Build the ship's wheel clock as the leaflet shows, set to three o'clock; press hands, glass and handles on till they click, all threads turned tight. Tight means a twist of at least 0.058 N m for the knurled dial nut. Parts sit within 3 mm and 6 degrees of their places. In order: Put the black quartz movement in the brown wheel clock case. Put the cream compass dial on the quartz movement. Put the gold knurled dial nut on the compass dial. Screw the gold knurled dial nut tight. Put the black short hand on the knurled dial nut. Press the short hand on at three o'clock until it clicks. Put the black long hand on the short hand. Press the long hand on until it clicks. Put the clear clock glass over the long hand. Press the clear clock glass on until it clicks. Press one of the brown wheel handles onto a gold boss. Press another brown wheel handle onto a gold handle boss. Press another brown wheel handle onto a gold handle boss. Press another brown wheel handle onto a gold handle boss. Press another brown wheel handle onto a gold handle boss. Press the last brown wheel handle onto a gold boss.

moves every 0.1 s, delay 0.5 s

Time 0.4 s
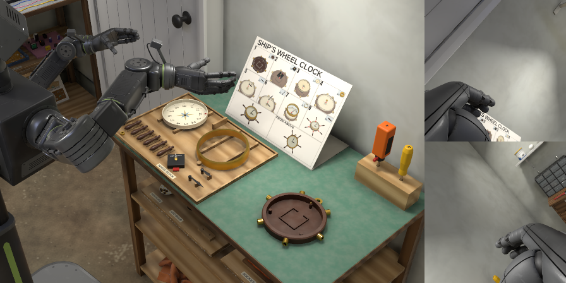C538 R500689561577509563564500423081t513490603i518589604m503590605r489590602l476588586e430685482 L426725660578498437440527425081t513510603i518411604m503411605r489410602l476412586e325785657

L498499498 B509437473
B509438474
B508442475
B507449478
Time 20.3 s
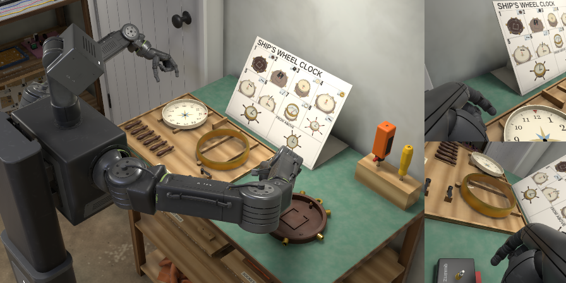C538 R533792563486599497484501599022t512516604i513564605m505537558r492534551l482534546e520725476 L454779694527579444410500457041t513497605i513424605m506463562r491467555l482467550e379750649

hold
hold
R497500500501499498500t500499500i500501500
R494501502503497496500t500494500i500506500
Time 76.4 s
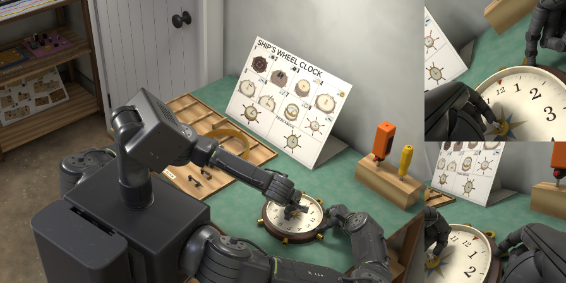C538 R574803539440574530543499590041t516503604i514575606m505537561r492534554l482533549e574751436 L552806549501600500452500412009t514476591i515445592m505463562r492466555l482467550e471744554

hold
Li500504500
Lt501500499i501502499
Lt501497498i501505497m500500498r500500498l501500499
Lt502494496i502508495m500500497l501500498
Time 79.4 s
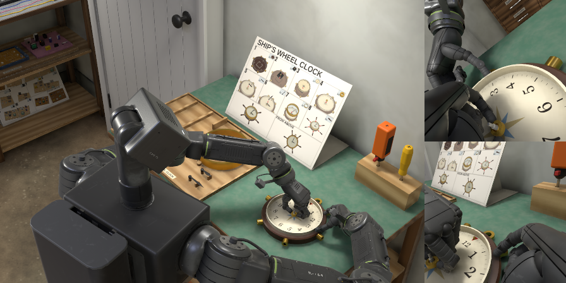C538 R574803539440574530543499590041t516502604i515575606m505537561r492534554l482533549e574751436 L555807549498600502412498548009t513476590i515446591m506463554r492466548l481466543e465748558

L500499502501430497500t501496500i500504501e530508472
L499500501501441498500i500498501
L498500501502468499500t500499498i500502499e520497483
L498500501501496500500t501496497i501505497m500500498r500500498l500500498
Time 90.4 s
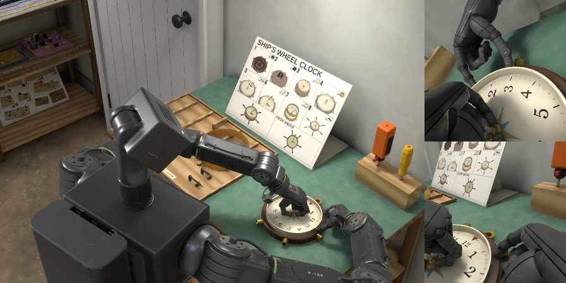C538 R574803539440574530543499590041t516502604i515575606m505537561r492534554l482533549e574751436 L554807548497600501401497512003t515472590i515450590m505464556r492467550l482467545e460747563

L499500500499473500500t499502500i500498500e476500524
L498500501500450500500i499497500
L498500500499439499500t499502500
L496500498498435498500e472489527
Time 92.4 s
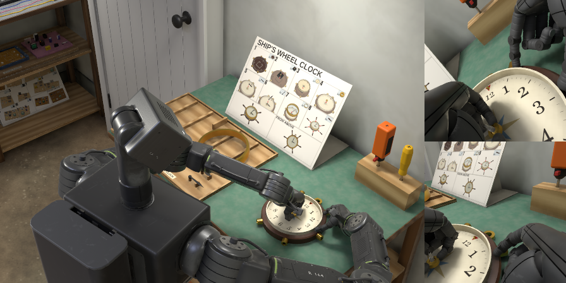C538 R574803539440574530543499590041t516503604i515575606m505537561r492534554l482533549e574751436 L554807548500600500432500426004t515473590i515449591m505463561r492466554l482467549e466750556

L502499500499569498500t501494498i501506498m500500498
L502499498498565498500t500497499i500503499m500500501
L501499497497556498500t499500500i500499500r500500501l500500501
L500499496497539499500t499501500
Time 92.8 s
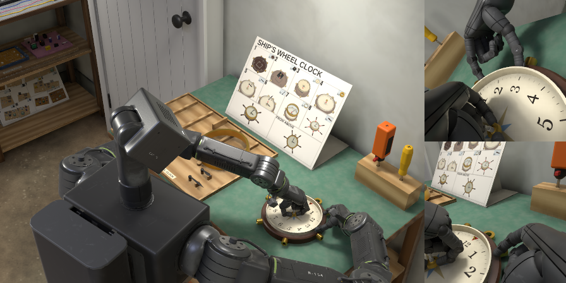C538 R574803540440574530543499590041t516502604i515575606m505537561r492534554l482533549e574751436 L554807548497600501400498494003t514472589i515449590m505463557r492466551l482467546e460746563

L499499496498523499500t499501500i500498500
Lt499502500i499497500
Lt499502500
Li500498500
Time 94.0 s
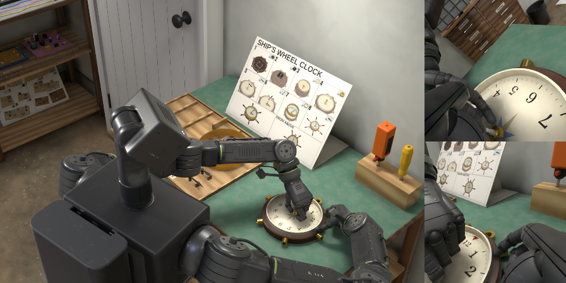C538 R574803539440574530543499590041t516503604i515575606m505537561r492534554l482533549e574751436 L555807548501600500447500585010t514477590i515445591m505463557r492466551l482467546e475749547

L497500498498435497500e482500514
L498500498498432497500
L499499499499427497500t501497501i500502501m500500506r500500505l500501504
L500499501500423497500t501496501i500503501
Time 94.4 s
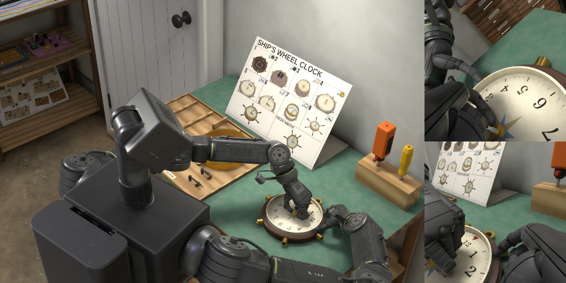C538 R574803539440574530543499590041t516503604i515575606m505537561r492534554l482533549e574751436 L555807549499600502423498563009t514476589i515445591m505463557r492466551l482467546e467750556

L500499501501425498500e530510472
L499499501502435498500t500497501i499497501
L498499501502453499500t500501500i500499501e527497477
L498499501502483500500t500500499i500503499m500500499r500500499
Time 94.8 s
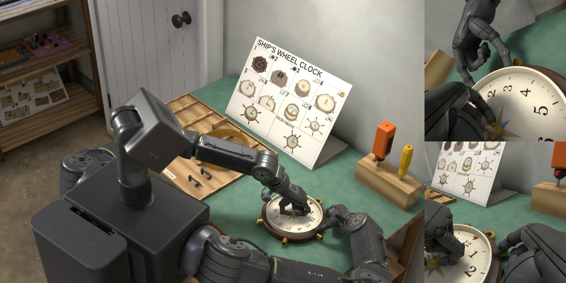C538 R574803539440574530543499590041t516503604i515575606m505537561r492534554l482533549e574751436 L554807548498600500400498499009t514476589i515446590m505463557r492466551l482467546e459748563

L499500501501512501500t501496497i501507497m500500497r500500497l501499498
L500500501500540501500t501493497i501509497e480491521
L500500501500559501500t501495498i501505498m500500497
L500500500499571501500i501505498m500500497r500500498l500500498
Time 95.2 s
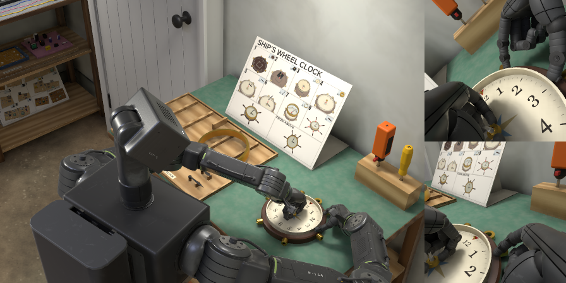C538 R574803539440574530543499590041t517503604i515575606m505537561r492534554l482533549e574751436 L554807548500600499430499429005t514473591i515447591m505463562r492466556l482468550e465752556

L500500500499575500500t500494497i501506497r500500498
L501500500499573499500m500500497r500500498l500500498
L501499501499570498500r500500498l500500498
L502499501499569498500m500500497r500500498
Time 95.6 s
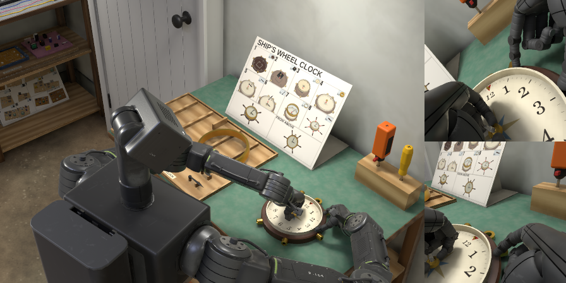C538 R574803539440574530543499590041t517503604i515575606m505537561r492534554l482533549e574751436 L554807548500600500432500426004t515473590i515449591m506463560r492466553l482467548e466750556

L502499500499570498500t500494498
L502499498498565498500t500498499i501503499m500499500r499500500
L501499497497554498500t499500500i500499500m500500502r500500501l500500501
L500499496497528498500t499501500i500498500e526495476
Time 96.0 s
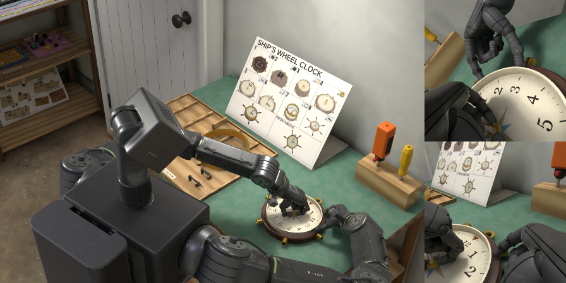C538 R574803540440574530543499590041t516502604i515575606m505537561r492534554l482533549e574751436 L554807548497600500400497494003t515472589i515448590m506463557r492466551l482467546e460747563

L499499497498500499500t499501500i499497500e499497502
L499499500500470500500t499502500i499497500e473496528
L498500501500449500500
L498500500500438499500t499501499i500499500
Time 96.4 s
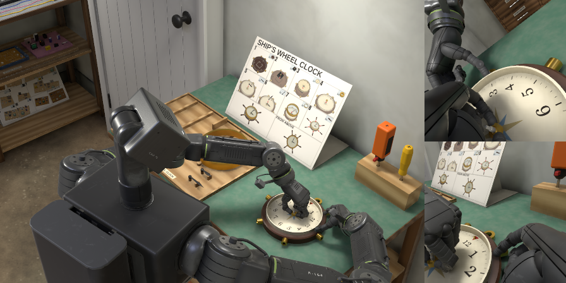C538 R574803539440574530543499590040t516503604i515575606m505537561r492534554l482533549e574751436 L554807549498600503422497562004t516473590i515449590m506463554r492466549l482467545e466750556

L496500498498435498500r500500501e475486526
L496500497498435498500m500500501l500500501e482500513
L497499498498431497500e492514501
L499499500499427497500t500496501i500503502m500500506r500500504l500500504
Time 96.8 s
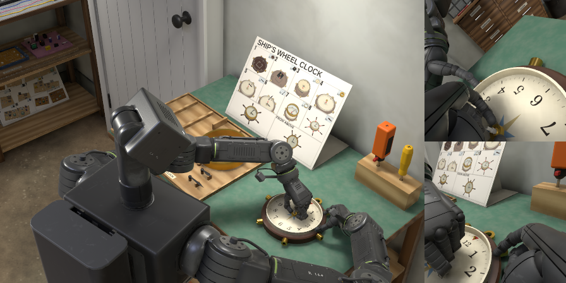C538 R574803539440574530543499590041t517503604i515575606m505537561r492534554l482533549e574751436 L555807549500600501431499573008t515475590i515446590m506463556r492466550l482467546e470749554

L500499502500423497500
L500499502501426498500i499498501e529511472
L499499501501436498500t500498500
L499499501502456499500t500502500i500501500e525499477
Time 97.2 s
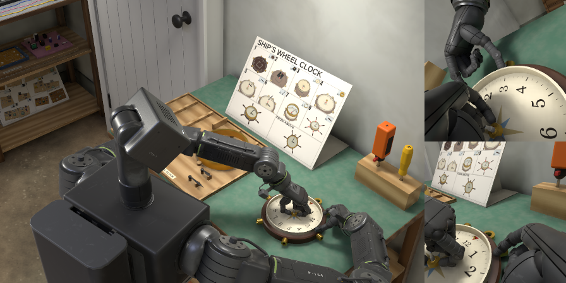C538 R574803539440574530543499590041t517503604i515575606m505537561r492534554l482533549e574751436 L554807549498600501401498514009t514476589i515446590m506463556r492466551l482467546e460745563

L499499501502485500500t501499498i501506498m500500499r500500499l501500499
L500500501501515501500t501495497i502509497m500500497r500500498l501500498
L500501501500542501500t501493497i502508497r500500497e480492521
L500501501500561501500i501507497m500500497l500500498
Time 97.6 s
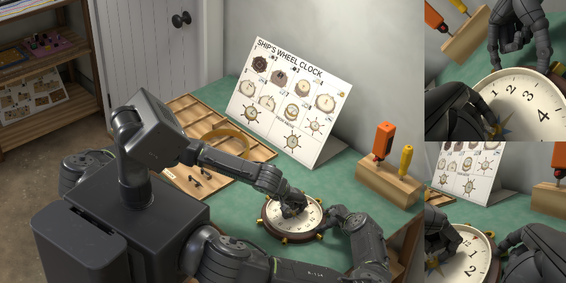C538 R574803539440574530543499590041t517503604i515575606m505537561r492534554l482533549e574751436 L554807548499600499419499441005t514473591i515448591m506464562r492466555l482467550e463751559

L500501500500571500500t501493497m500500497r500500498l500500498
L500501500499574500500r500500498l500500498
L500500500499572499500i501507497m500500497r499500498l500500498
L501499501499570499500r499500498
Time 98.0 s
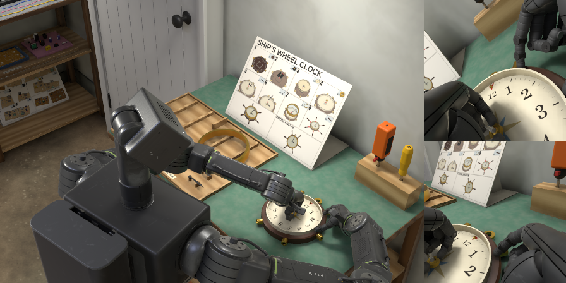C538 R574803539440574530543499590041t517503604i515575606m505537561r492534554l482533549e574751436 L554807549501600500440501420004t515473590i515449591m506463561r492466554l482467549e468750555

L502499501499570498500m500500498r500500498l500499498
L502499500499570498500t500495498i501506498m500500498l500500499
L502499498497564498500t499498499i500502499m500500499r500499500
L501500497497553498500t499500500i500499500m500500501r500500501l500500501
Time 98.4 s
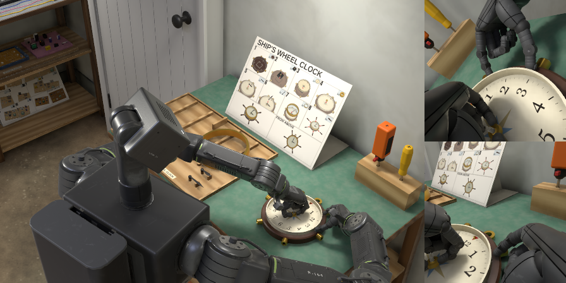C538 R574803540440574530543499590041t516502604i515575606m505537561r492534554l482533549e574751436 L554807548498600500403498477004t515472589i515449591m506463557r492467551l482467547e461747562

L500500496497536498500t499501500i500498500l500500501
Lt499502500i500497500
L498499497t499502500i500497500
hold
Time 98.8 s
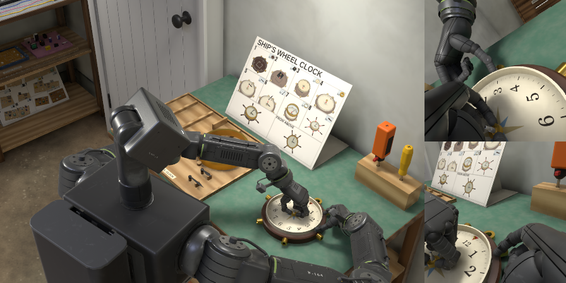C538 R573803539440574530543499590041t516503604i515575606m505537561r492534554l482533549e574751436 L554807549497600502413497549004t516473590i515449591m506463554r492467549l482466545e464749559

Lt499501499
hold
hold
Lt499500500
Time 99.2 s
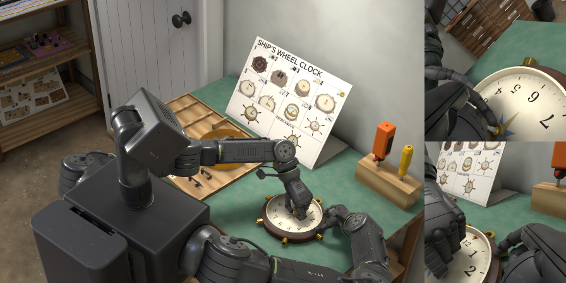C538 R574803539440574530543499590041t517503604i515575606m505537561r492534554l482533549e574751436 L555807548500600501445500583007t516475590i515448591m506463555r492467550l482466545e475749547

hold
L499500501
L499500502500495500500e495498508
L499500502500484500500e481501522
L498500502500468500500t500499500
L497500502500451500500
L497500501500439500500t500500501i499499500m500500503r500500502l500500501
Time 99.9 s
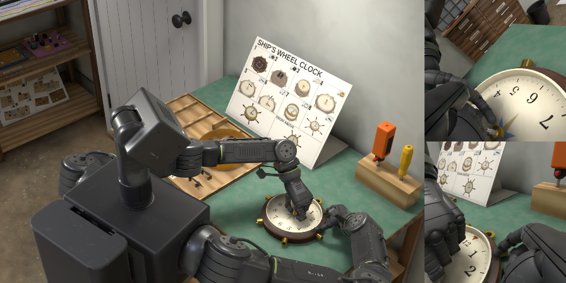C538 R574803539440574530543499590041t517503604i515575606m505537561r492534554l482533549e574751436 L555807548500600500446500584010t514477589i515445591m506463555r492467550l482466545e476749547

L497500499499435499500m500500504l501501502
L497500497498435498500e480492518
L497500497498433497500i499499501r500500502l500500501
L498499499499429497500t501498500i500500501m500500504r500500504l500500503
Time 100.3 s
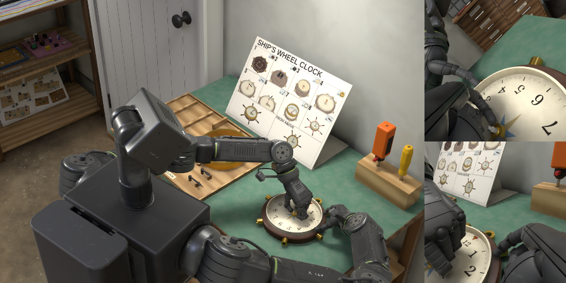C538 R574803539440574530543499590041t517503604i515575606m505537561r492534554l482533549e574751436 L555807549500600501431499572009t514476589i515445591m506463555r492467550l482466545e471749552

L499499501500425497500t500495500i500503501
L500499502501424497500
L500499501501432498500t500497500i500503501e530509471
L499499501502445499500t500502500i500499501e529500473
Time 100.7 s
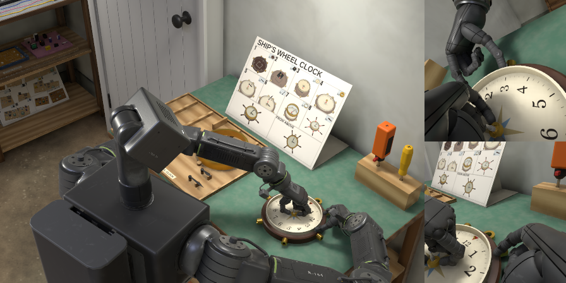C538 R574803539440574530543499590041t517503604i515575606m505537561r492534554l482533549e574751436 L554807549497600501401497513010t514477590i515445590m506463559r492467552l482467547e461745562

L499499501502473499500t501500499i500502500m500500499r500499499
L499499501501502500500t501496497i501505497m500500497r500500498l500500498
L499500501500533501500t501492496i501508496r500500497
L500500501500555501500m500500497l501500498
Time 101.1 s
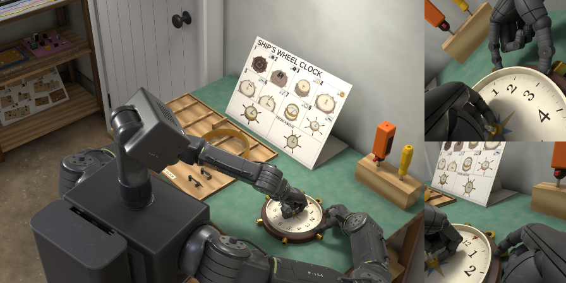C538 R574803539440574530543499590041t517503604i515575606m505537561r492534554l482533549e574751436 L554807549499600499421499439005t514473590i515447591m506463563r492467556l482467550e463748560

L500500501500568500500t501493498m500500497r500500498l501499498
L500500500500574500500i501507497r500500498
L500500500500573499500m500500497r500500498l500500498
L501500500499570499500r500500498l500500498
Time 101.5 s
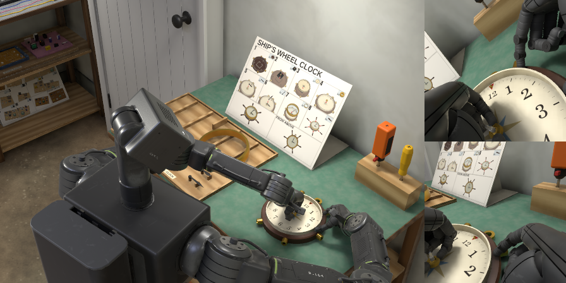C538 R574803539440574530543499590041t517503604i515575606m505537561r492534554l482533549e574751436 L554807549501600500440500420004t515473589i515449591m506463561r492466554l482467549e469748555

L502499501499567498500
L502499500499569498500m500500498r500500498l500500498
L502499499498567498500t500496498i501504498m500500499r500500499l500500499
L501499497497559498500t499500500i500500499m500500501r500500501l500500501
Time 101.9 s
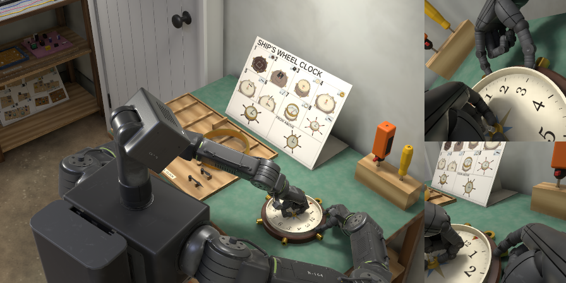C538 R574803540440574530543499590041t516502604i515575606m505537561r492534554l482533549e574751436 L554807549498600500402498478004t515472590i515448591m506463558r492466552l483466547e461746562

L500499496497540498500t499501500i500499500
L499500497498511498500t499502500i500498500m500500501
L499500499499482499500t499502500i500497500e483500518
L499500501500456500500t499502500
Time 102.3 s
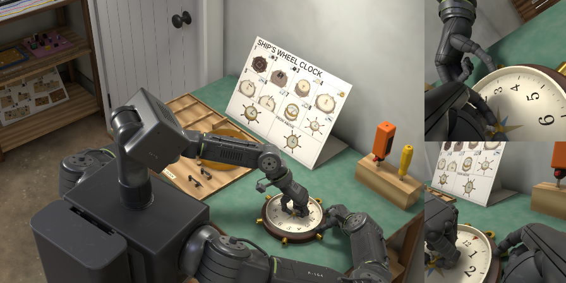C538 R573803539440574530543499590041t517503604i515575606m505537561r492534554l482533549e574751436 L554807549498600503413497549003t516472590i515449591m506463555r492467549l482467545e462748561

L498500501500441500500
L496500499499435499500m500500501e470485530
L496500497498435498500m500500502r500500501l500500501e478495518
L497500498498433497500i499499501e490508505
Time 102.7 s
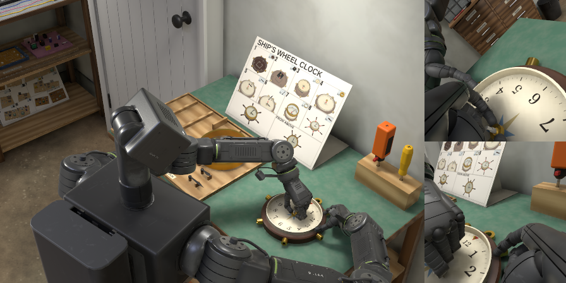C538 R574803539440574530543499590041t517503604i515575606m505537561r492534554l482533549e574751436 L555807549500600501438499578007t516475590i515447591m506463556r492467551l482467546e472750551

L499499499498429497500t500498500i500500501m499500505r499500505l500501504
L500499501500424497500t500495500i500503501
L500499502501423497500e526513474
L500499501501432498500i500504501e531506471
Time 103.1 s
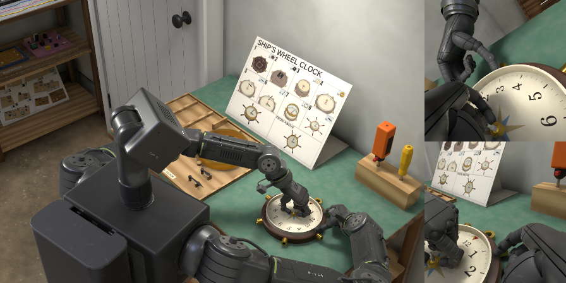C538 R574803539440574530543499590041t517503604i515575606m505537561r492534554l482533549e574751436 L554807549498600503404497529009t515476590i515445590m506463557r492467551l482467546e462747561

L499499501501446499500t500502500i500500501
L498499501501474500500t500499499i500502499r500499499l500500499
L498500501501502500500t501495497i501505497m501500497r500500497l501500498e501495502
L499500501501532500500t501493496i501507496
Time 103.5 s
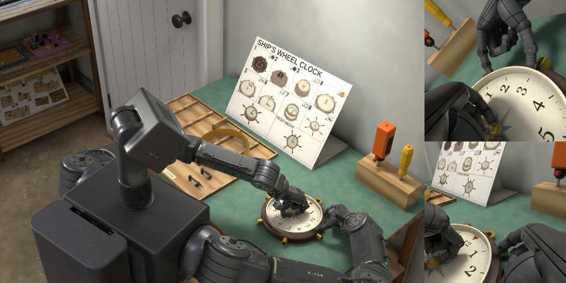C538 R574803539440574530543499590040t517503604i515575606m505537561r492534554l482533549e574751436 L553807548499600499410498456005t515473590i515447591m505464561r491467555l482468550e460749561

L500500501500554501500t501494497l501499498
L500500501500568501500t500493497i501508497m500500497r500500498l501500498e474488526
L500500500500575501500r500500498
L500500501499574499500m500500497r500500498l500500498
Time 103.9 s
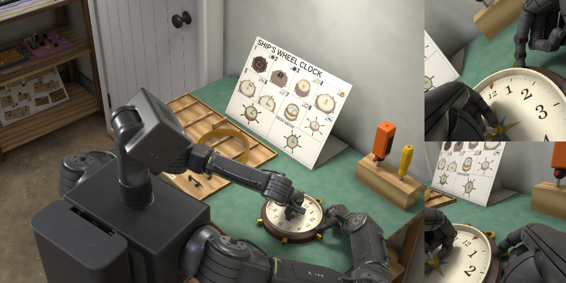C538 R574803539440574530543499590040t517503604i515575606m505537561r492534554l482533549e574751436 L554807549501600499444500417005t514473590i515448591m505463562r491466555l482467550e468751554

L501500501499571498500m500500497r500500498l500500498
L502499501499569498500
L502499501499570498500m500500498r500499498l500499498
L502499499498567498500t501496499i501504499m500500499r500500499l500500499
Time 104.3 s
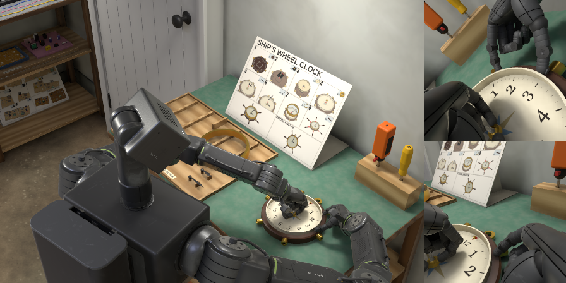C538 R573803539440574530543499590041t517503604i515575606m505537561r492534554l482533549e574751436 L554807548498600500409499459004t515473590i515449591m506463558r491467552l483467547e463748560

L501500498497559498500t499500500i500499500m500500501r500500501l500500501
L500500497496543498500t499501500
L499500496497526498500t498501500i499498500
Lt499502500i500497500
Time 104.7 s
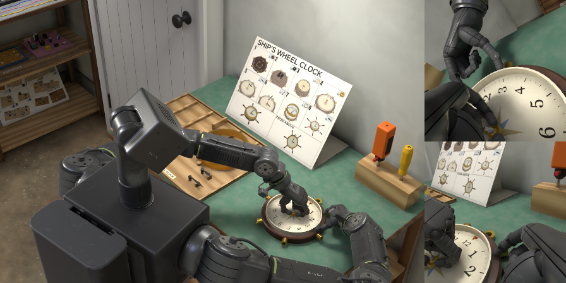C538 R573803539440574530543499590040t517503604i515575606m505537561r492534554l482533549e574751436 L554807549497600502406497534004t514473590i515449591m506463554r492467550l482467545e460747562

Lt499502500i500497500
Lt499502500
Lt499502499
hold
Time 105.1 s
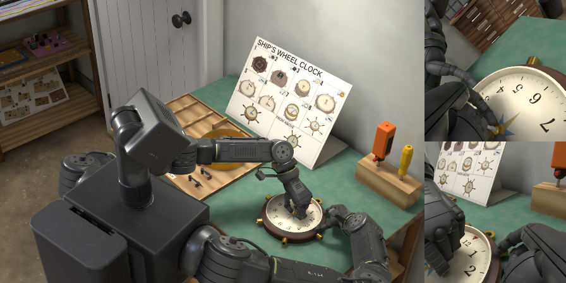C538 R574803539440574530543499590040t517503604i515575606m505537561r492534554l482533549e574751436 L555807549500600501441499581006t515474590i515448591m506463555r492467551l482467545e472750551

Lt500500499
L499499500500498500500t500499500m500500502r500500501l500500501
L499499501500489500500t501500501i500499500m500500505r500500502l500500502e487500516
L499500502501476501500l500500502
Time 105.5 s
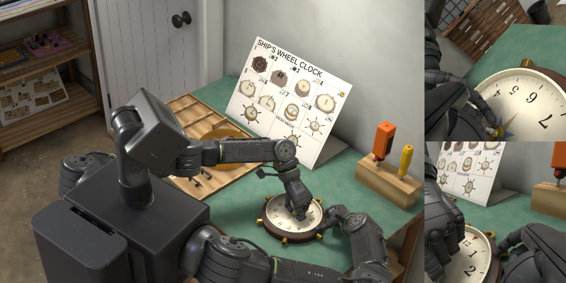C538 R574803540440574530543499590041t517503604i515575606m505537561r492534554l482533549e574751436 L554807548501600500446500584010t514477590i515445591m506463555r492467551l482467546e475749547

L498500503501458501500r500500502
L497500502500443500500m500500502l500500501
L497500500499436499500m500500502r500500502l500500501
L496500498498435497500i499499501l501500501e474487525
L497500497498434497500l501500501e486498511
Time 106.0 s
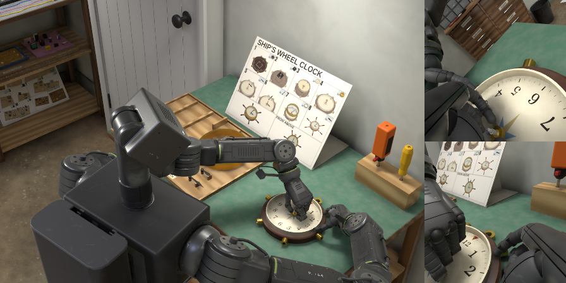C538 R574803539440574530543499590041t517503604i515575606m505537561r492534554l482533549e574751436 L555807548500600501442500581010t514477590i515445591m506464558r492467552l482467547e474749548

L498500498498430497500
L499499500500426497500t500495500i500504501m500500501r500500501l500500501
L500499502501423497500l500500501
L500499502501428498500i500504501e528509473
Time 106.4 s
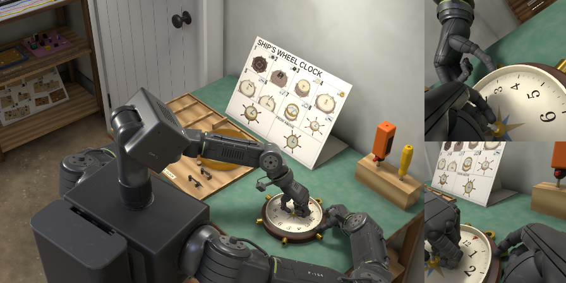C538 R573803540440574530543499590041t517503604i515575606m505537561r492534554l482533549e574751436 L554807550498600503407497536011t514477590i515445591m506464561r492467554l482467548e463747560

L499499501501439498500t500498500i500498500e531502472
Lt500503500i500500501
L499499501502491500500t500499499i500504499m500500499r500499499e508494495
L499500501501521501500t500496497i501508497m500500497r500500497l500500498
